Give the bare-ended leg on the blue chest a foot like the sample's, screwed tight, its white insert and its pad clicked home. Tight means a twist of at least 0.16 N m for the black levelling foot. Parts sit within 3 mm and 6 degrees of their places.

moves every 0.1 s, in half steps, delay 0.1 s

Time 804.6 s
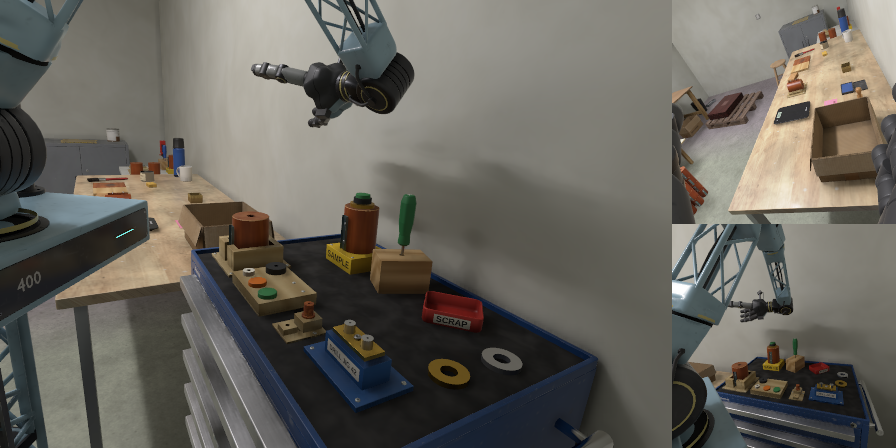C516 R469487489431507572567542561152t500408676i530590678m500590678r470590678e445411384

hold
Ri500503499r500503499
Ri500513494r500513494
Ri500520490r500520490
Ri500528482r500528482
Ri500522485r500522485
Ri500515489r500515489
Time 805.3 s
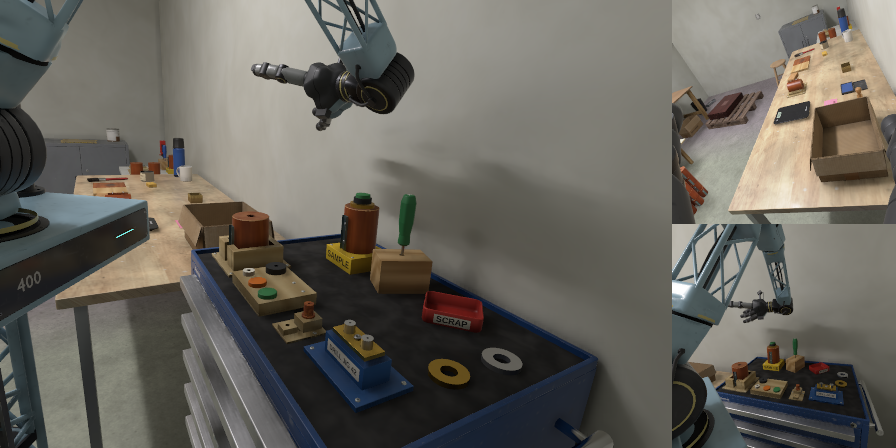C516 R469487489431507572567542561152t500407676i530617663m500590678r470617663e445411384

Ri500507494r500507494
hold
Ri500501499r500501499
R499502496497500499500t500504500m500497500
R498508490495500498500t500507500m500493500
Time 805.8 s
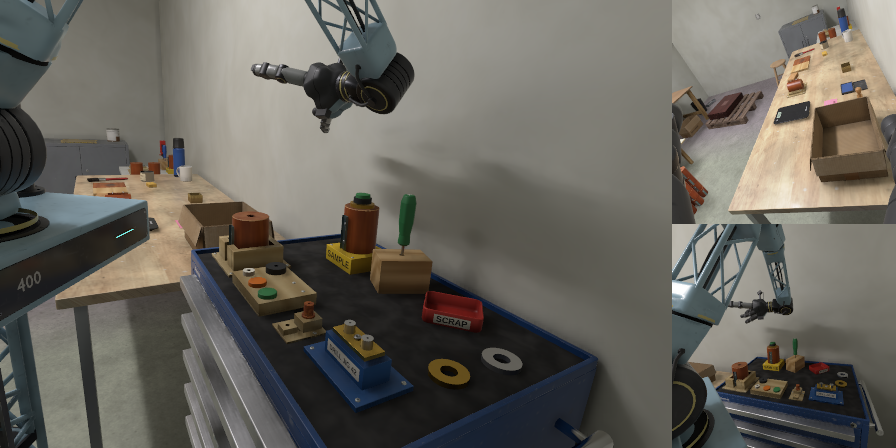C516 R469488488431508572568542561152t500408676i530622660m500590678r470622660e445411384

R499514486490500495500t500510500m500490500
R497518482487500494500t500511500m500490500
R496522478482502492500t500510499m500490499
R495526472479502491500t500508499m500489499
R496530467477502490500t500506499m500489499
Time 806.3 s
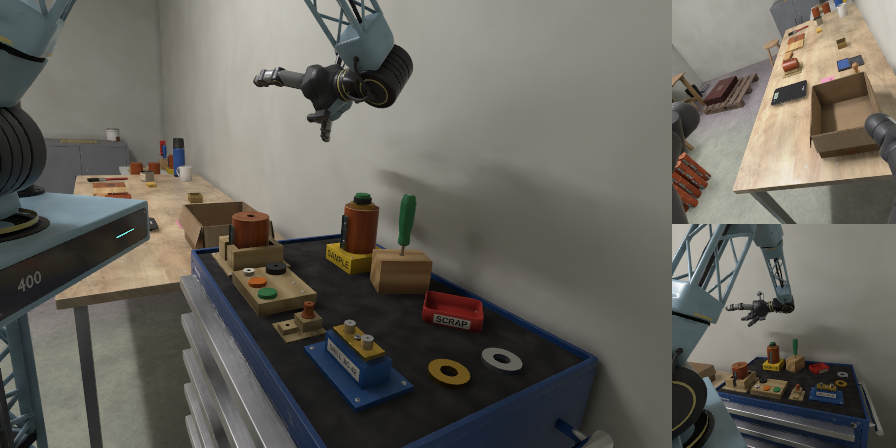C516 R468494482433523570571546553124t500424676i530623659m500571678r470623659e440408383

R495536465474502489500t500506500m500490500
R493540462471504486500t500507500m500490500
R493542460470504484500t500508500m500489500
R492542458468504485500t500508500m500488500
R492544458468504485500t500509500m500488500
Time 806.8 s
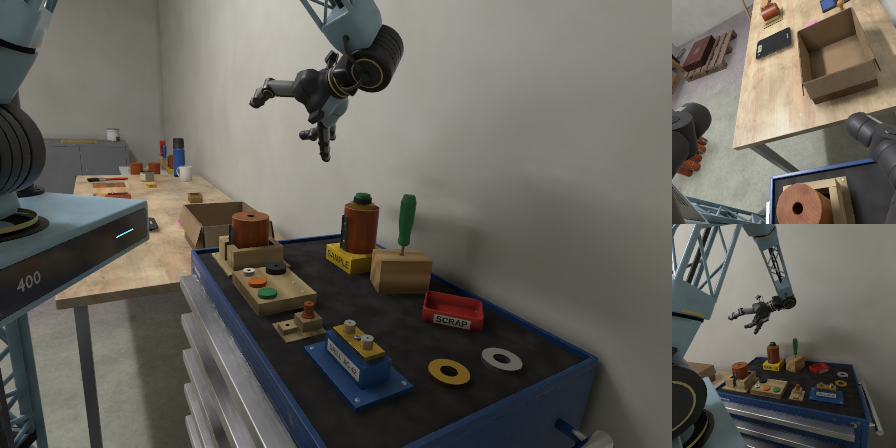C516 R467506471440548564579549537098t500433676i530623659m500555678r470623659e430402382

R492544458468506485500t500509500m500488498
R492544458468506485500t500509500m500488493
R493544460470508484500t500509500m500488488
R493544460470508484500t500509500m500489485
R491544461469508482500t500509500m500490489
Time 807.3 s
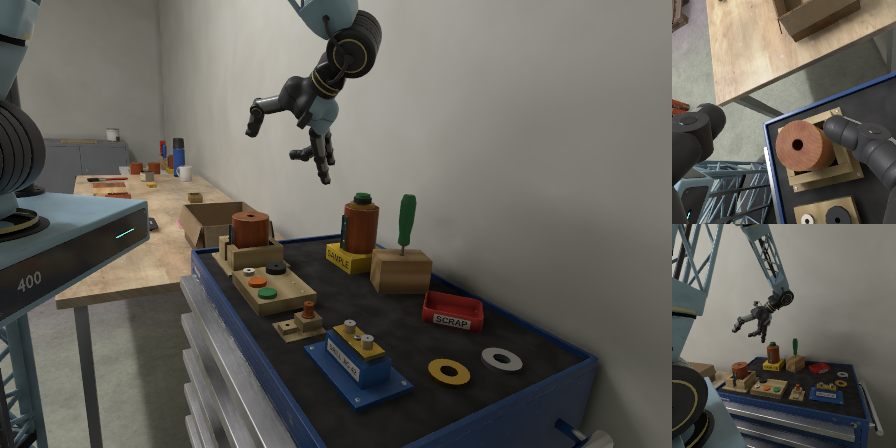C516 R465517461451569553586546520070t500444676i530623659m500537666r470623659e419398383

R493546460469508482500t500509497m500490494
R490548459471510481500t500510492m500497498
R493548460471510481500t500511487m500497500
R493546460471510481500t500511484m500498499
R493548460471510481500t500511489m500498500
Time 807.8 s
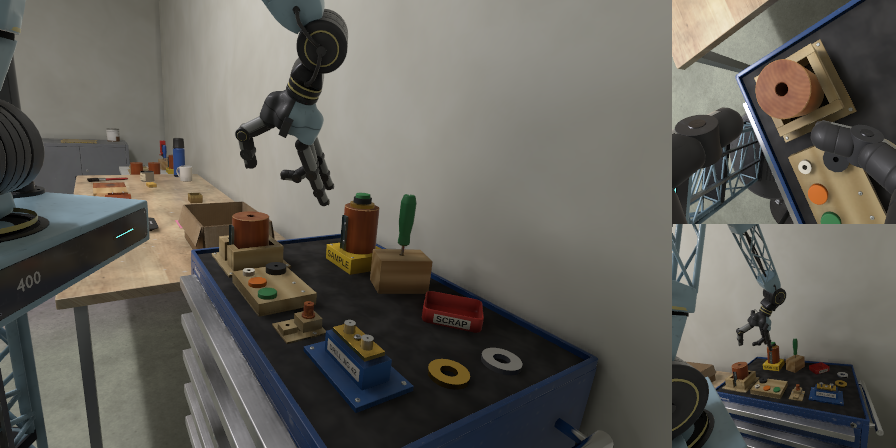C516 R464532449470589534594533499043t500462662i530623659m500529660r470623659e409395383

R490550459473510481500t500509494
R489550461473512481500t500504501m500496499
R491552461472512479500t500504502i500499501m500485493r500499501
R492554462474512478500t500496500i500502498m500500501r500502498
R492554462477512479500t500499499m500504502
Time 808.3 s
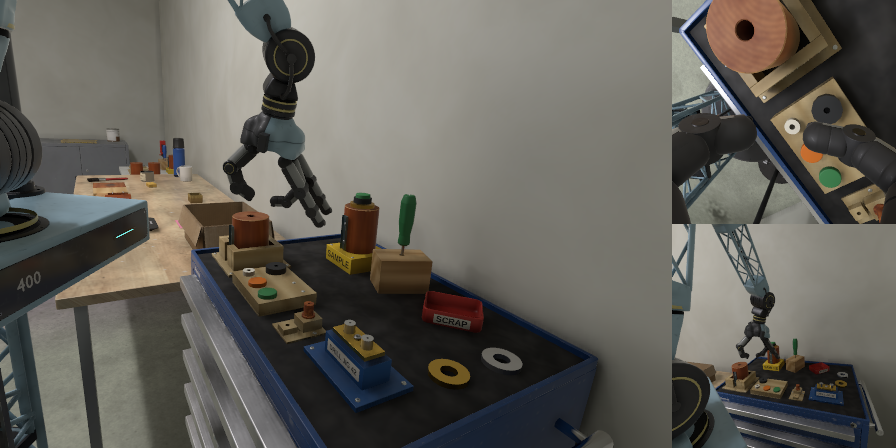C516 R462545439487598516598515484028t500468659i530622659m500520657r470622659e403394384

R490552465477510481500t500502498m500507503
R493548471481508484500i500503497m500504501r500503497
R493546477484508487500
R495540481487506490500m500501500
R497534486490504491500t500501500i500504496r500504496
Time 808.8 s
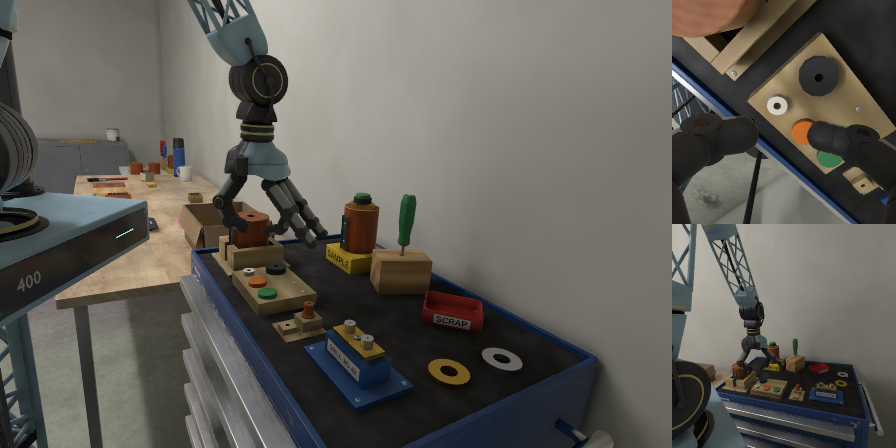C516 R461558431502600501597498475034t500470657i530622660m500527660r470622660e406395388

R499528492
R498522494
R499514496499500498500
R499506498
hold
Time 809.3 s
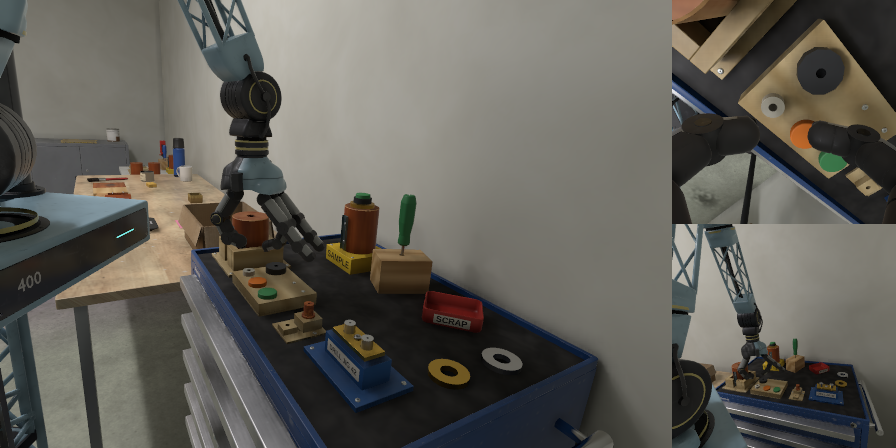C516 R461563430504600499597496475034t500470657i530622659m500527660r470622659e409396391

hold
R496512500
R490526497
R490538497
R492544497
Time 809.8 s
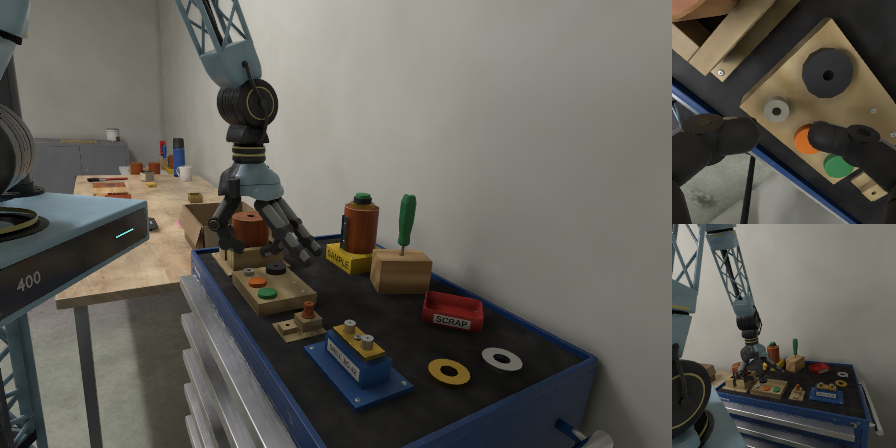C516 R459567430504600499597496475034t500471657i530622659m500527660r470622659e413398394

R495542498
R498536501
R500524500
R500514500
hold
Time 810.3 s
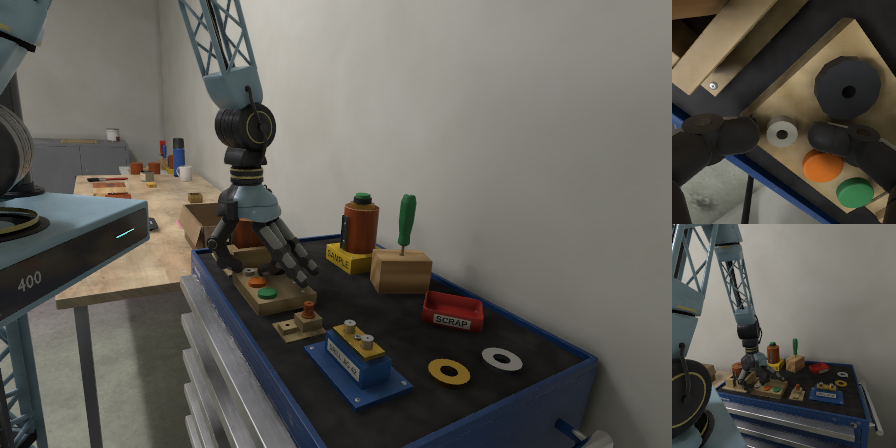C516 R459575430504600499597496475033t500471657i530622659m500527660r470622659e420401399

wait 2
Rt500502501i500503497m500496500r500503497
Rt500504501m500495500
Rm500495500
Ri500503497m500495500r500503497
Rt500503501m500495500
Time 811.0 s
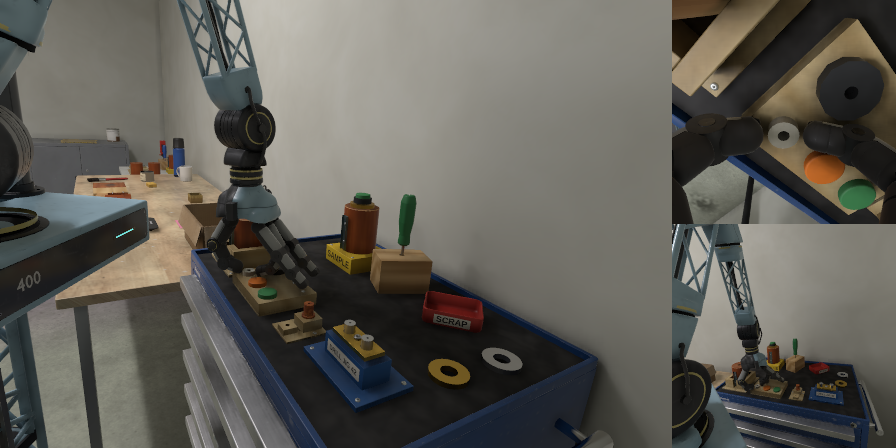C516 R459575430504600499597496475025t500474657i530621660m500523660r470621660e420401399

Rm500495500
Rt500503501m500495500
Rt500503501m500500499
Rt500499500m500499499
Rt500500499i500503497m500496498r500503497
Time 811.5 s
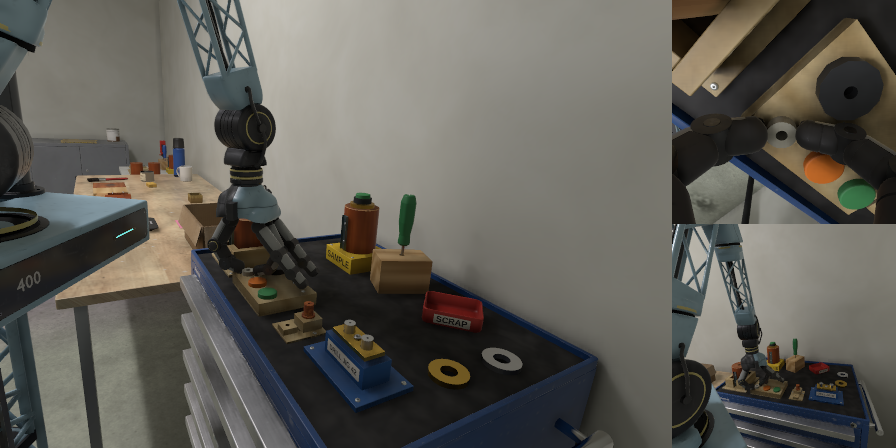C516 R459575430504600499597496475020t500476658i530621661m500519660r470621661e420401399

Rt500502499i500499501m500493497r500499501
Ri500494504r500494504
Ri500492506m500494498r500492506
R499500498i500492506r500492506
R499498498i500492505r500492505
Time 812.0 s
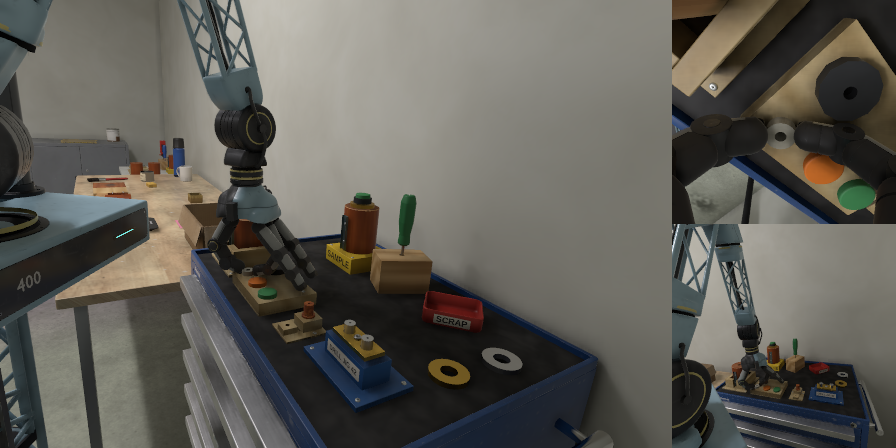C516 R459575430504600499597496475017t500476657i530613666m500517659r470614666e420401399

R499496498t500503499i500492505r500492505
R500490500t500504499i500493504r500492505
R500484500i500493504m500496499r500492505
R500480500t500503499i500495502m500497499
R500478500i500499500m500498499r500499500
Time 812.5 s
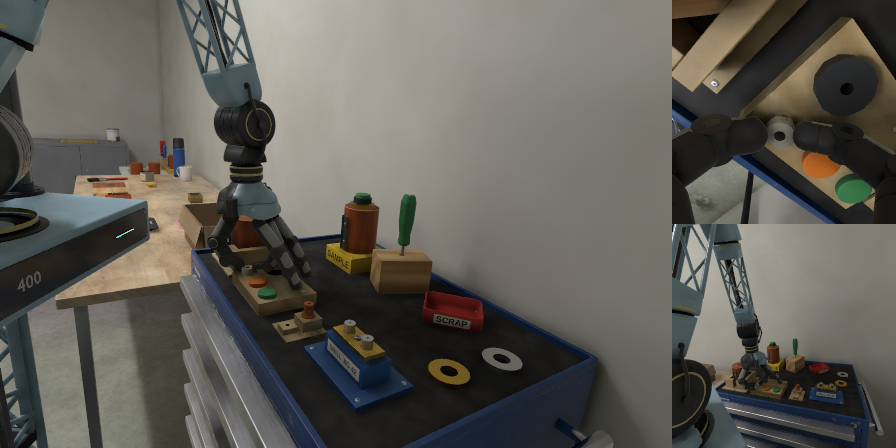C516 R459572430504600499597495475017t500476658i530602673m500517660r470604672e417400397

R500474504500502500500t500502499i500504497m500497499r500502498
R499468509501504502500i500507496r500505497
R497450520501508502500i500506497r500505497
R494430535501514502500
R489414554501522504500i500503499r500502498
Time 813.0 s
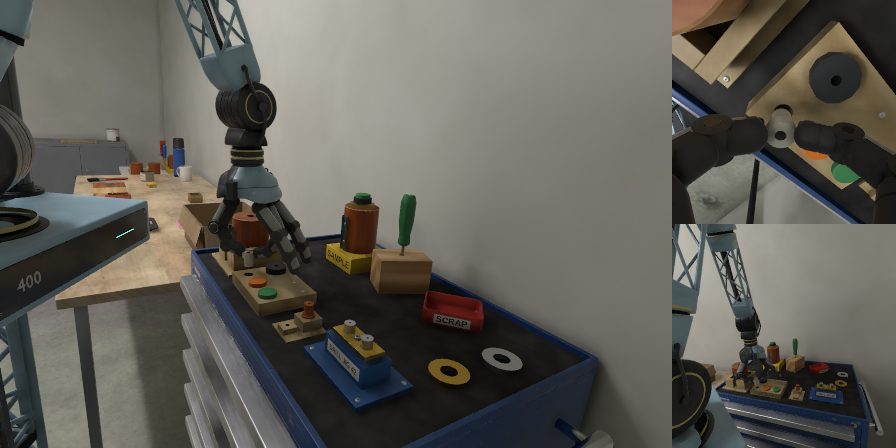C516 R458561434504600499595496469018t500476658i530609669m500517660r470608669e407396392

R486408572501530504500
R485420588504538505500t500503499i500499501m500495498r500499501
R481444600505546507500i500499500r500497502
R482478591503546507500i500499500m500494498r500494504
R488512567503538507500t500504498i500497502r500492504
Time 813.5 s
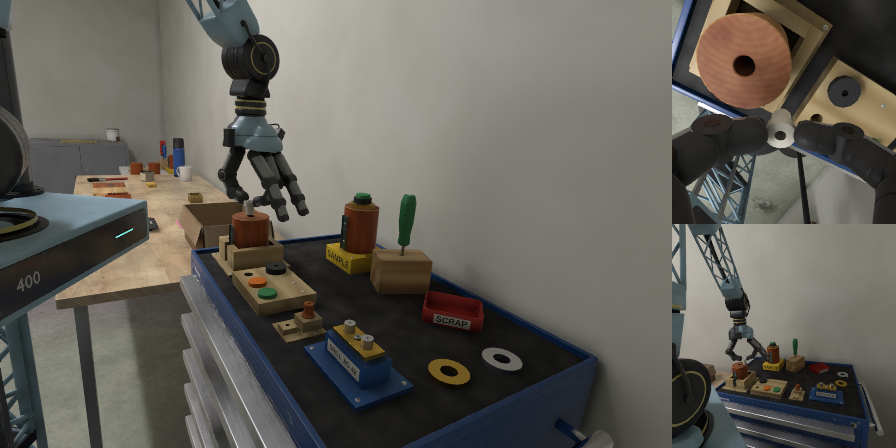C516 R454543454500600501580501441017t500476658i530609669m500517660r470607670e400394392

R493524537502526506500i500493504r500492504
R499514513t500505498i500492505r500493504
Rm500494497r500495503
R499500498502500499500t500503499m500496498r500498501
Ri500501499m500497499r500504498
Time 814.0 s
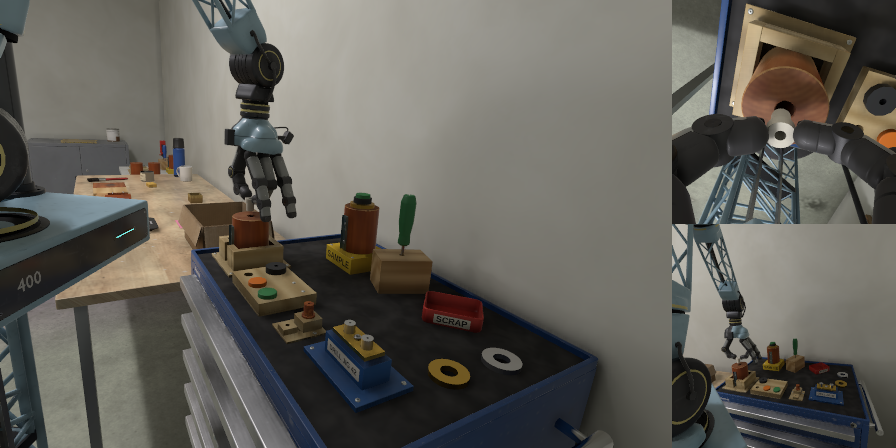C516 R452546461498600502570503429017t500477658i530601674m500517660r470597675e403396395

Ri500504497r500509495
R502502499i500506496m500497499r500510495
R504508499i500507496r500508495
R506510498i500505497r500505497
R504510499r500503498
